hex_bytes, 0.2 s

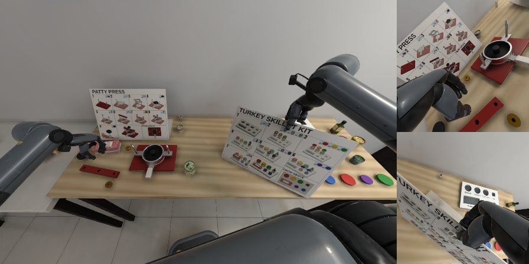R 359 376 371, -23 88 -42, 41 48 77, 0, tips 17 38 123, 24 52 124, 6 51 123, -14 43 56. L -463 516 332, -3 99 -17, -32 -17 -93, 24, tips 17 -27 123, 25 -67 124, 6 -67 124, -13 -40 66. Base. Camera 645, 0 74 67, 100 0 0

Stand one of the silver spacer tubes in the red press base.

800800800800800800FE68008008008007F47F580080E7FF800800800800800800800800800C0C800800800800800800800800800800800800800800800
